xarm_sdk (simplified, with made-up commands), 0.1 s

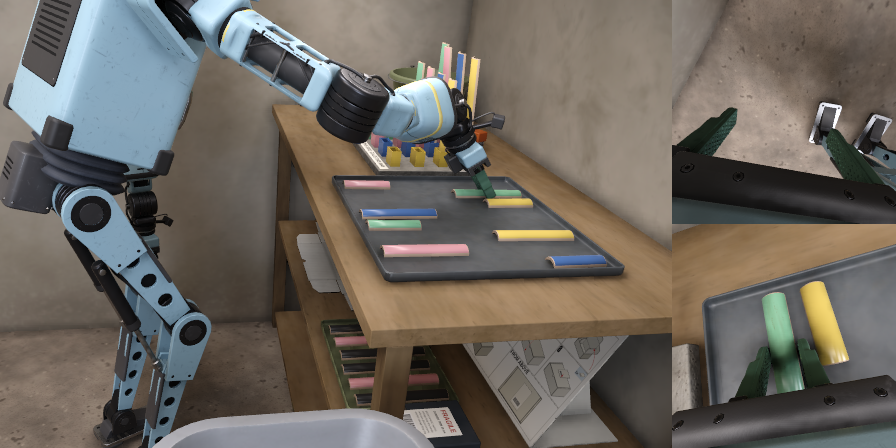R 584 -514 841, 51 -26 -82, -46 -89 -1, 34. L 143 322 378, 1 0 -100, 1 -100 0, 110. Base. Camera -475 -1332 1287, 58 72 -39, 80 -60 7
right.set_servo_cartesian([584.3, -514.0, 840.7, -179.6, -34.6, -27.5])
right.set_gripper_position(265)
left.set_servo_cartesian([142.6, 321.7, 378.1, 179.9, -0.3, 0.4])
left.set_gripper_position(850)
base.move(0.0, 0.0, 0.0)

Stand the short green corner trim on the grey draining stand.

right.set_servo_cartesian([584.4, -513.5, 840.0, -179.4, -34.5, -27.6])
right.set_gripper_position(7)
left.set_servo_cartesian([142.7, 321.6, 378.2, 179.9, -0.3, 0.4])
base.move(0.2, 0.1, 0.0)
